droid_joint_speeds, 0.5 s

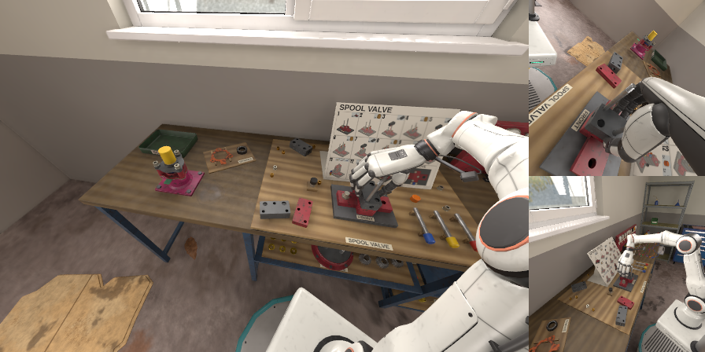R joints -1 21 87 -2 110 -158, 550 119 101, 2 1 -100, -46 89 0, 49, tips 21 31 176, 30 102 178, 6 102 178, -18 101 173, -39 100 155. Torso joints 390. Base. Camera 7 203 607, 56 40 -73, 58 -82 0

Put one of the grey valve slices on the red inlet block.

[0.00, 0.01, 0.01, 0.01, -0.02, 0.00, 0.59, 0.003, -0.085, 0.025, 0.002, 0.049, 0.010, 0.000, 0.029, 0.007, -0.002, 0.022, 0.004, 0.000, 0.007, 0.000, 0.000, 0.000, 0.000, 0.000]
